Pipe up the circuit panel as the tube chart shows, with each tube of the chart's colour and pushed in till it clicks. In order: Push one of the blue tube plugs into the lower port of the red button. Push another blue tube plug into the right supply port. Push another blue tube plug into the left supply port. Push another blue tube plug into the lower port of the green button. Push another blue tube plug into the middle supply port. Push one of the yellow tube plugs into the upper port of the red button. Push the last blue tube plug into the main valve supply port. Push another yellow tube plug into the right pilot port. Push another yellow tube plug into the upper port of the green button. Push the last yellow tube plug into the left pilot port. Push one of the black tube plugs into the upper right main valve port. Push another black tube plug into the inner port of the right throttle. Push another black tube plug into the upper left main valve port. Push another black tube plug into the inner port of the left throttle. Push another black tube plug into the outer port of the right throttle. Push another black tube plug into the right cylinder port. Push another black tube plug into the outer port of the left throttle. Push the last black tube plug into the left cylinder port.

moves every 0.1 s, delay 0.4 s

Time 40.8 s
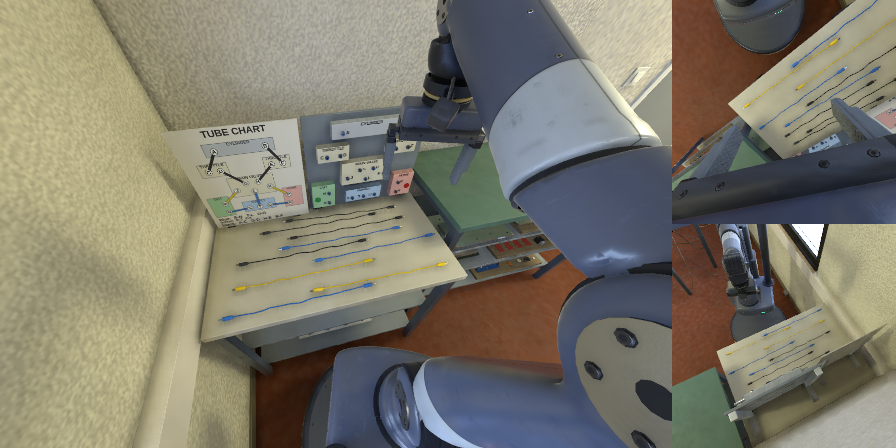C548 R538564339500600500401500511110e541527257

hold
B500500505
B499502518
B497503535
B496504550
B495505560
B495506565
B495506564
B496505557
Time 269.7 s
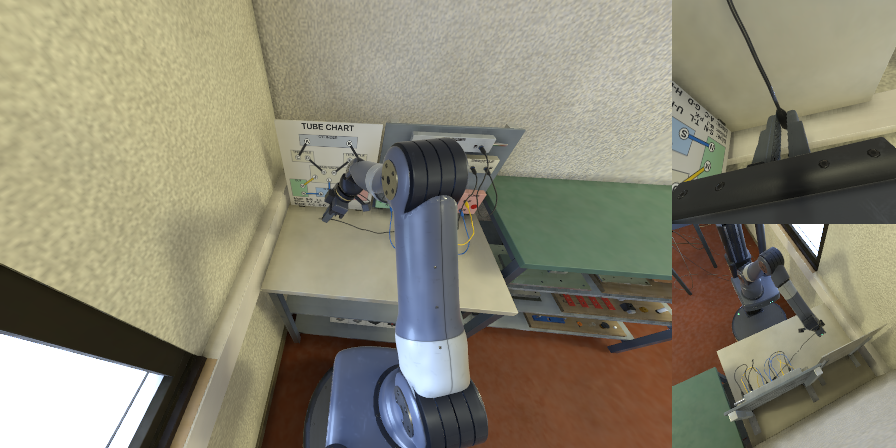C549 R487647391453588506491502400011e529548319

R513459493500534501500
R518458493500535500500
R520458494499535500500
R520459494499534500500
R521459494500535500500
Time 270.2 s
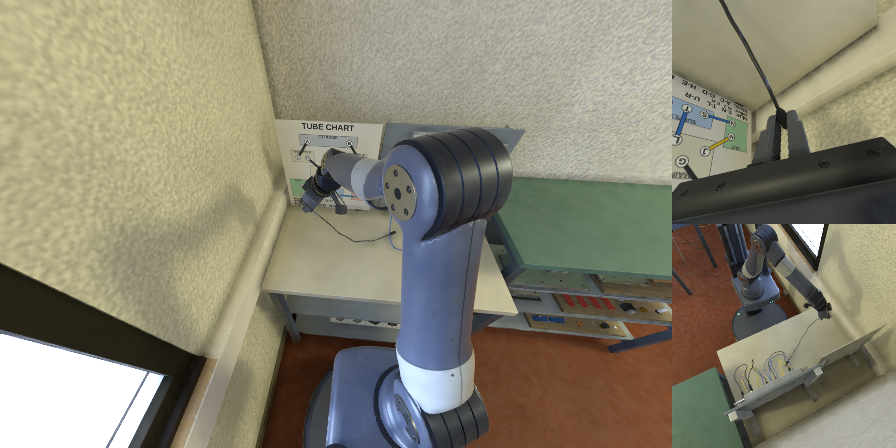C549 R476627385459587528444500417011e527536299

R521459495500535500500
R524466498500532500500
R530474502499527500500
R540489509498518500500
R549503517498509500500
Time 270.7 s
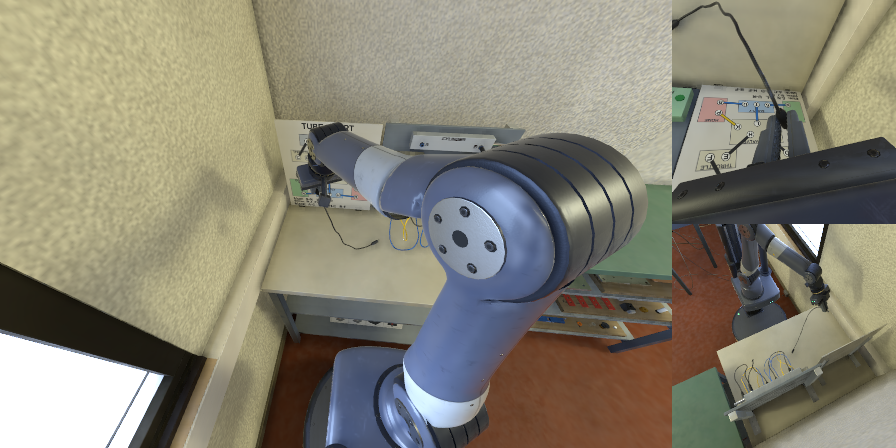C548 R486605382484586548405500468011e531529281

R555512522498504500500
R557516524498501500500
R558517525498500500500
R558517524498500500500
R557516524498500500500
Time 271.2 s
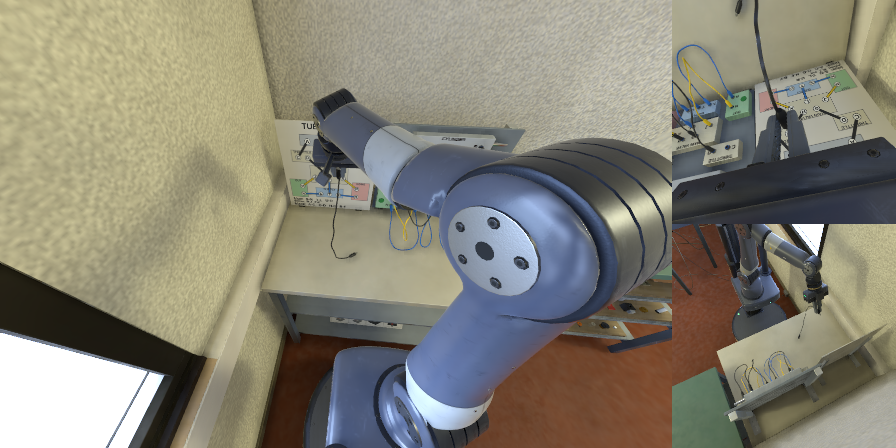C548 R505595386504587548400500508011e534529280

R557516524498500500500
R554516523498500499500
R548514521498500499500
R542512518
R537510516499501500500
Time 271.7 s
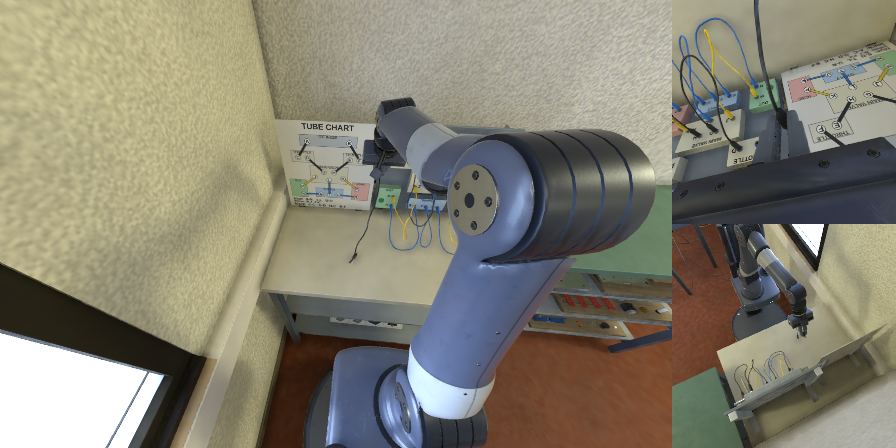C549 R535604399503590544400500509011e539532291

R526507511
R517504507
R508501503500500500500
hold
hold
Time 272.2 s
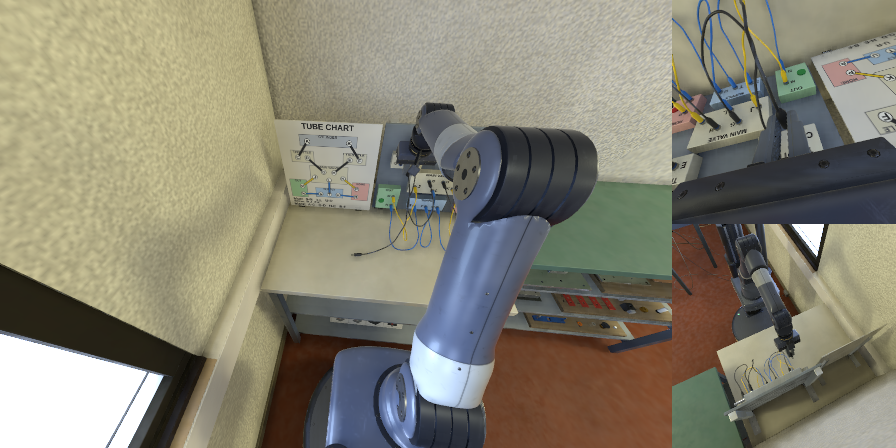C549 R560612410504591541400500509011e547538304

hold
hold
hold
R499499499
hold
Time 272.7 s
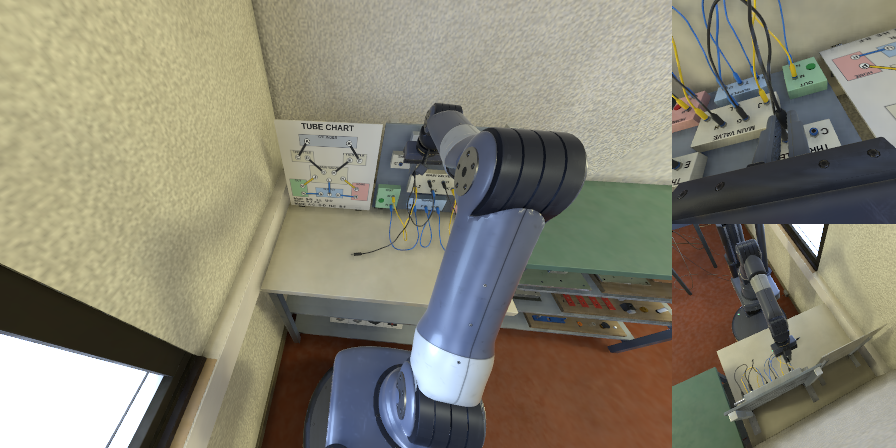C549 R565613412504591540400500509011e549540307

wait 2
R495502503501500500500
R489505507502500500500
R485507512502500499500
R483507514503500500500
R488505513502500500500
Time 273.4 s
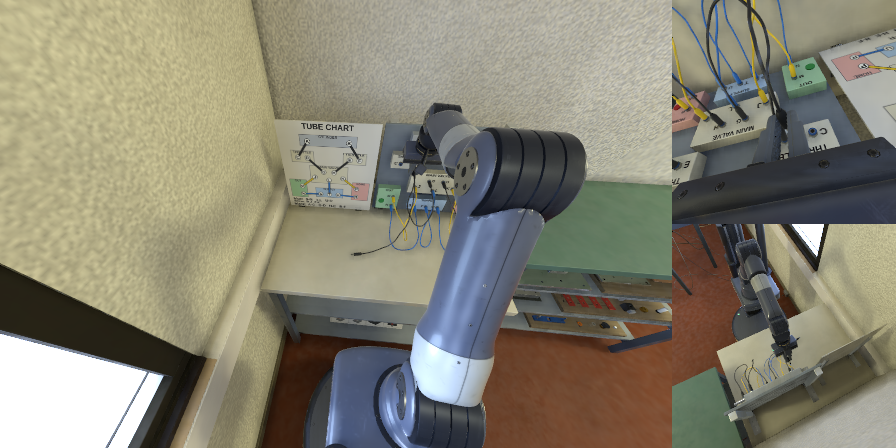C549 R564613412504591540400500509011e548540307

R495501511
R500500510
R501499509501500500500
R502499508
R501499507
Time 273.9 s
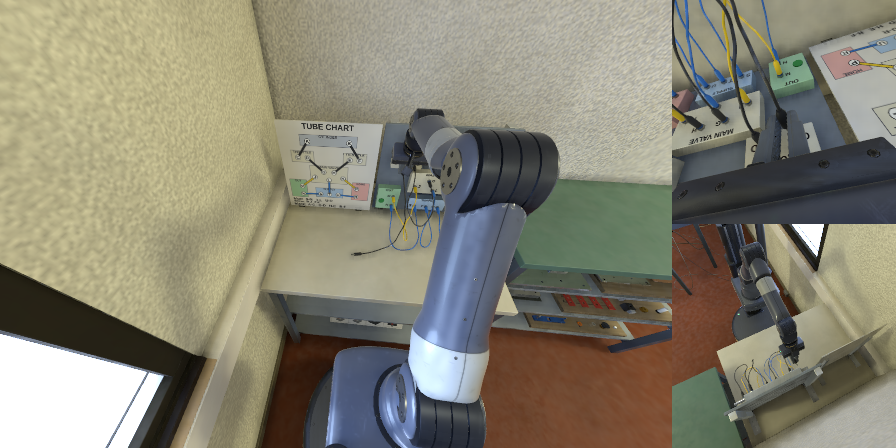C549 R557616418504590544400500509011e546542311

R501499506
R500499506
hold
hold
hold
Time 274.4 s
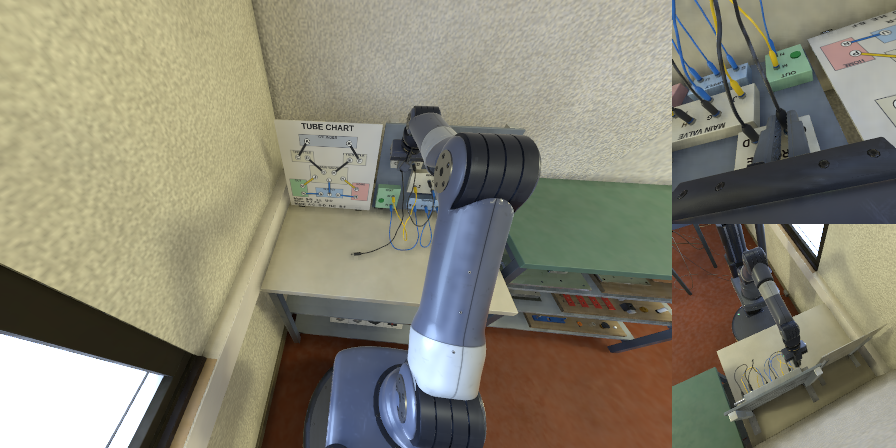C549 R557617423505590544400501509011e546545316

hold
R500499505
R500499509
R500499511
R500499512
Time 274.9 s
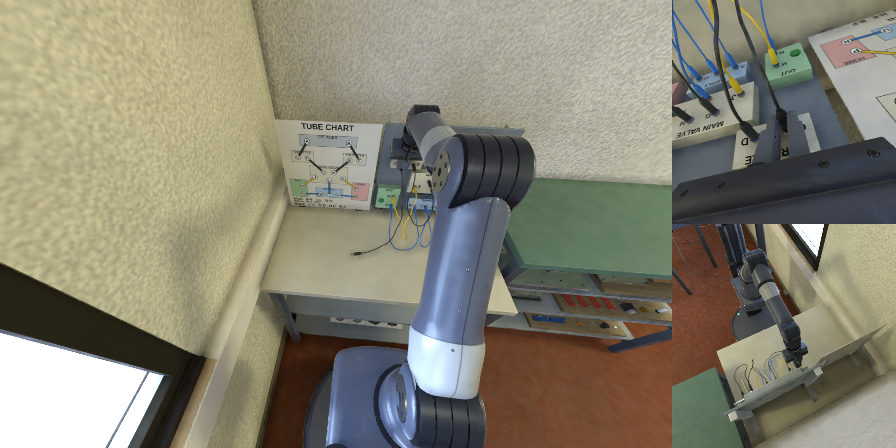C548 R558617425505590543400501509011e546546317

R500499510
hold
hold
R500499503
R500499497
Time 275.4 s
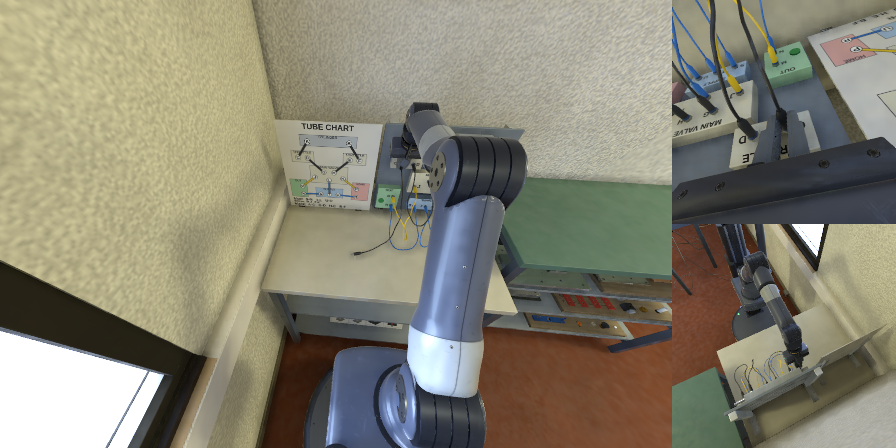C548 R558616427505591542400501509011e547548320

R499499496
hold
hold
R500498497499500500513
hold
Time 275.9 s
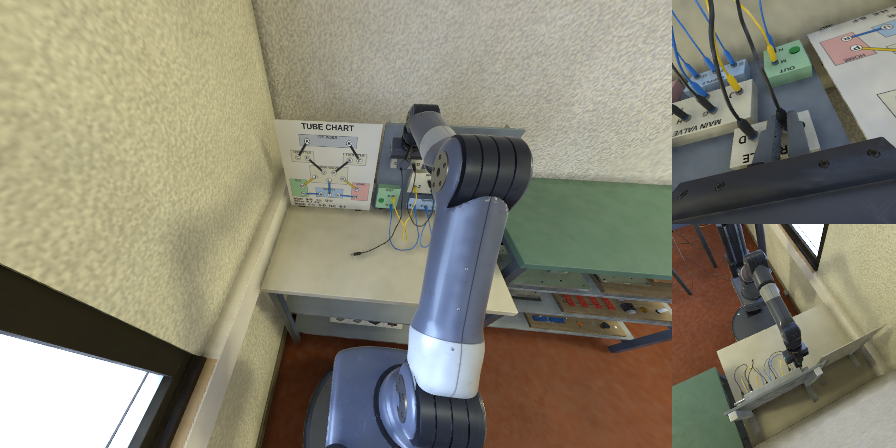C549 R558617426505590544400501509011e546547318

hold
R500499498
R500499498
R500495496
R500489492
R499482482
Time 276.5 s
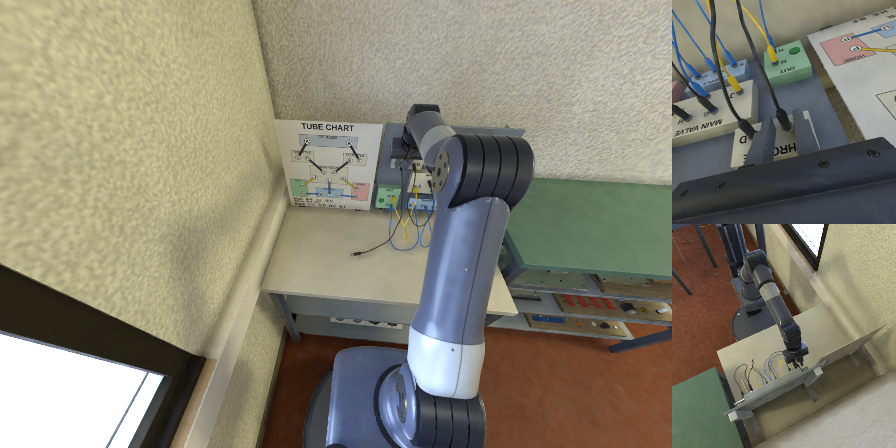C549 R558616425505590544400501509024e546546317

R497477472501498501500
R492479460501492501500
R487486451500486500500
R481495448500477500500
R476502448501469500500
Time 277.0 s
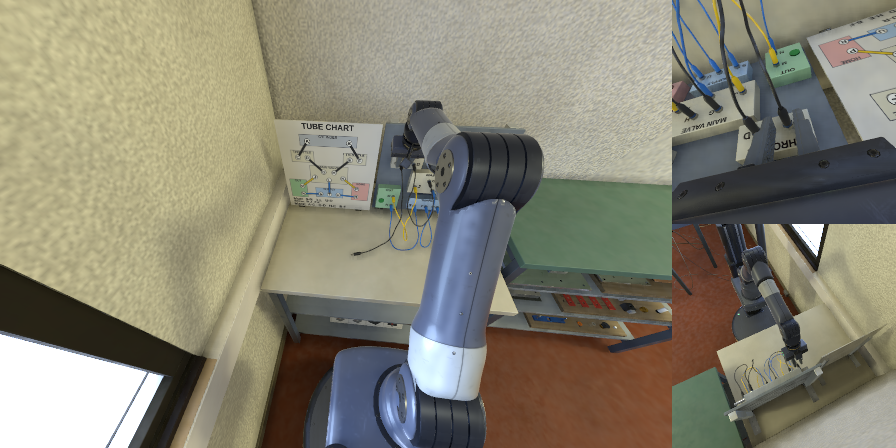C549 R557612421505590544400501509024e546543313

R474506449501465500500
R473507449501463500500
R473511453500463501500
R474518459500463501500
R476532472500463501500
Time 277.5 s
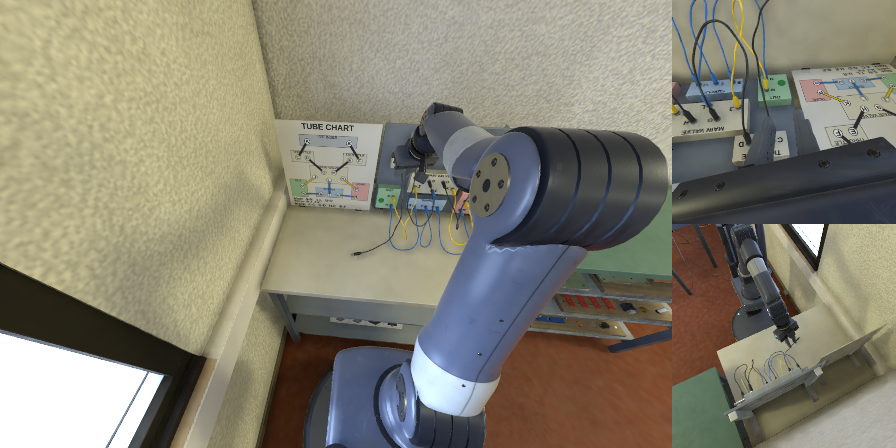C549 R549607397490589544403500476024e545531290

R477546484500463501500
R478557494500463502500
R479562499500464502500
R481563501500466501500
R483561501500469501500
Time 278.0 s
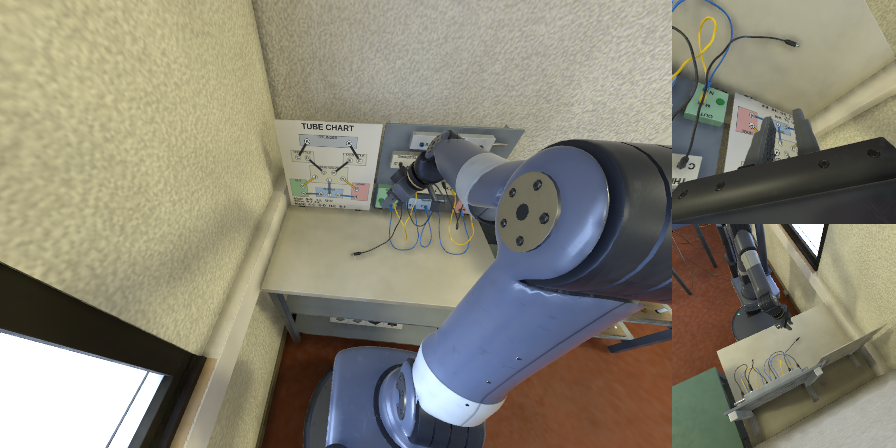C548 R535616375463588529440501420024e544529282

R487557502500475501500
R490551503501481501500
R494537503501488500500
R496524502500493500500
R499510500500497500500
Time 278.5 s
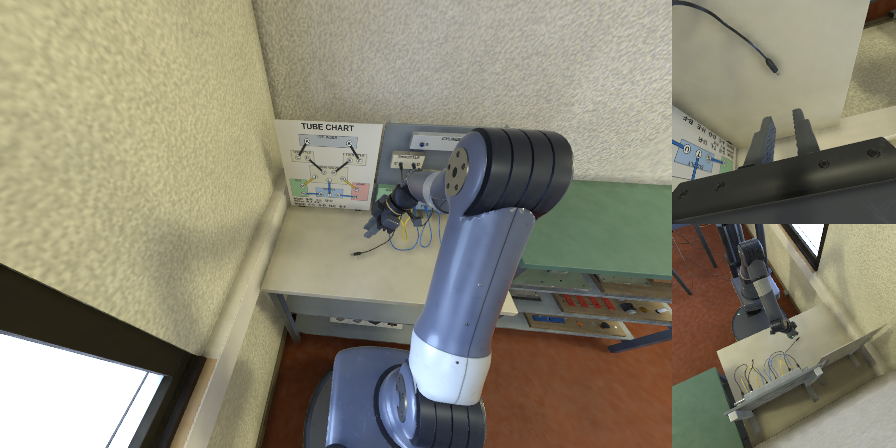C549 R524649374451587500500500400024e546542311

R500503499
hold
hold
hold
hold
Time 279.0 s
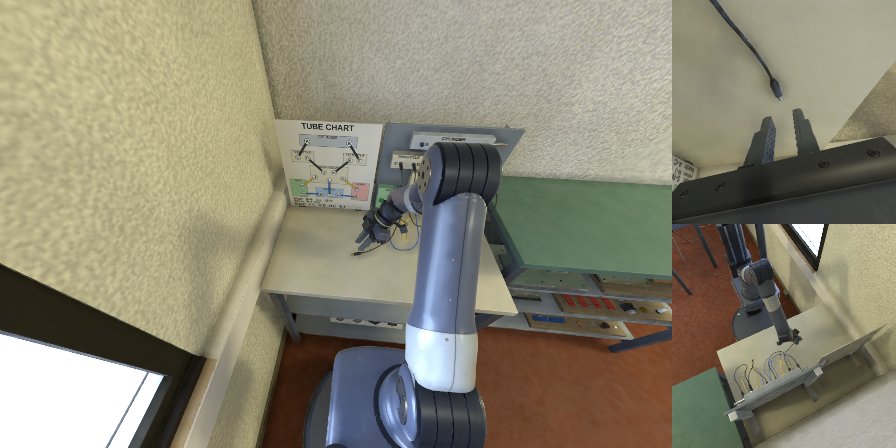C549 R520667375451587489522500402024e545553325

R501499500
hold
hold
R501499499
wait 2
R499507500500501500500
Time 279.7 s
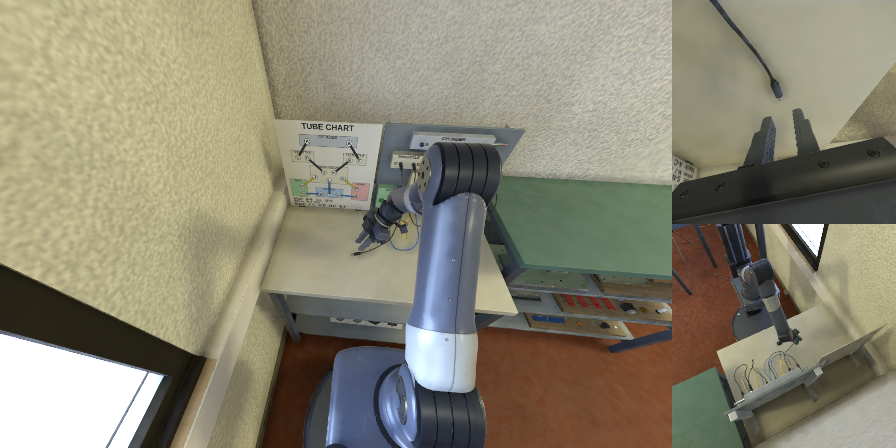C549 R520667375451587489522500402024e545553325

R498515500500502500500
R497522501501502500500
R498524501501502500500
R499522500
R500517499
R500510499
R500506500
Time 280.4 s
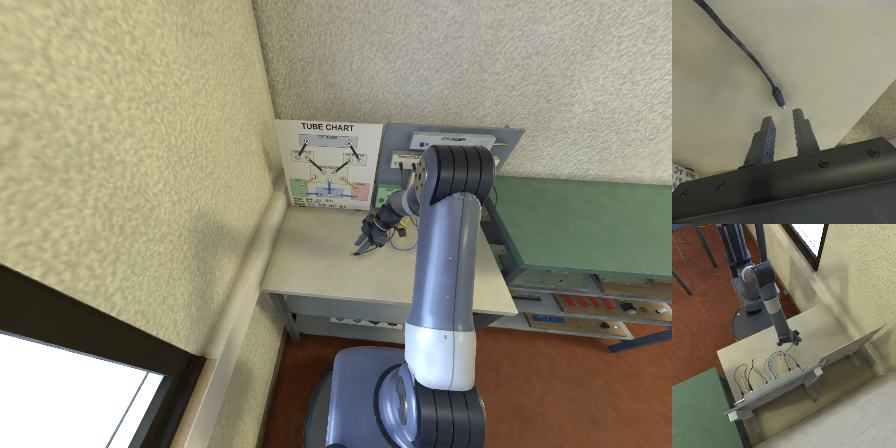C549 R520673376451587490519500402024e545556328

R500502500
hold
R500502499500500500500
hold
R500502499500500500494
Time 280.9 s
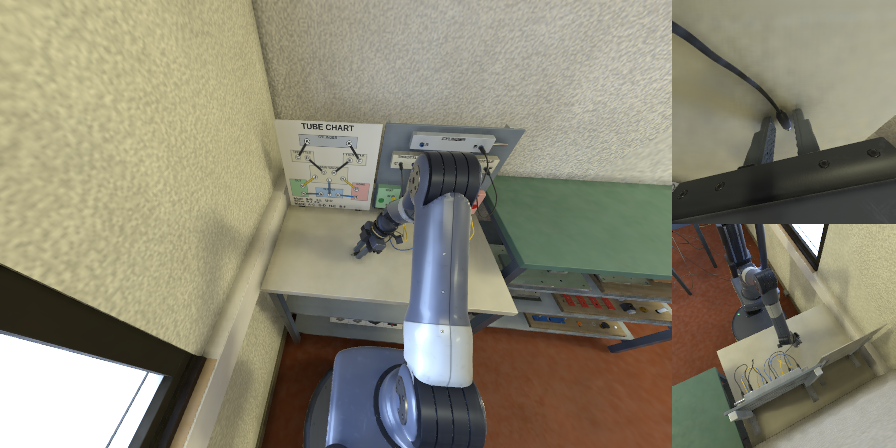C549 R519681376451587491518500402025e545561332

R500500500
R500499500500500500479
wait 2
R501499499
R501498499
R501494499
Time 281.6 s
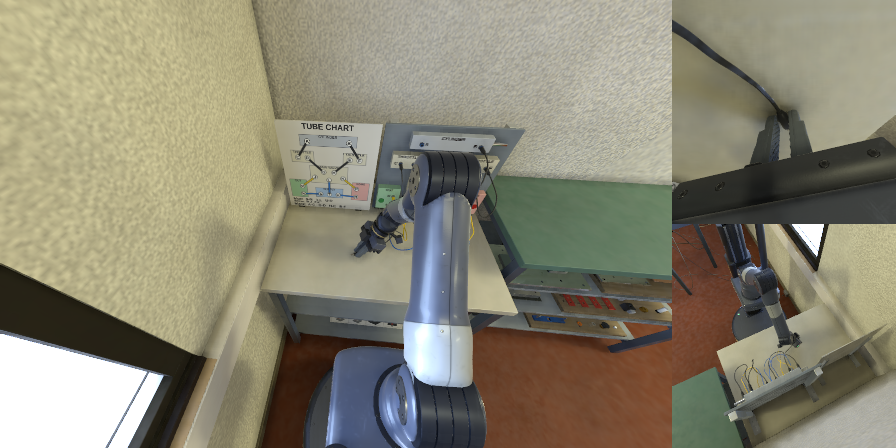C549 R519681376451587491518500402012e545561332

R501488499500501500500
R504477499500504500500
R509466500500509500500
R517456500500517500500
R524449501500524500500
R529446502500527501500
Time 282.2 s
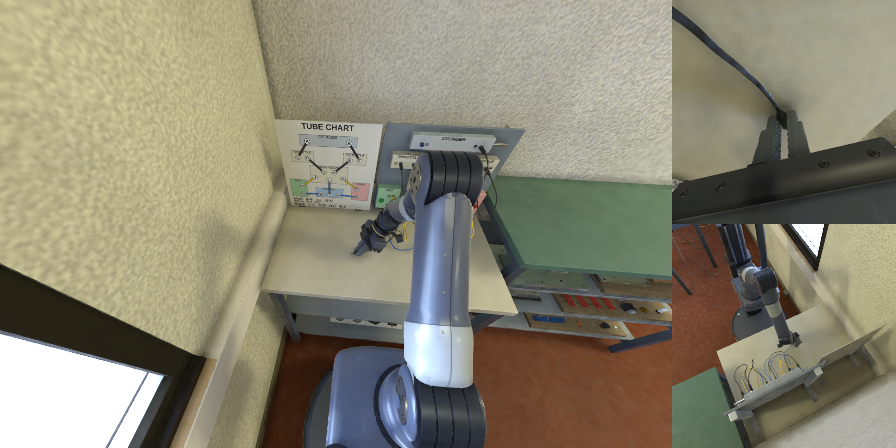C549 R519678376451587491518500402011e545559331

R531445505500529501500
R532446510500529500500
R532446514500529500500
R532446516500529500500
R532447518500529500500
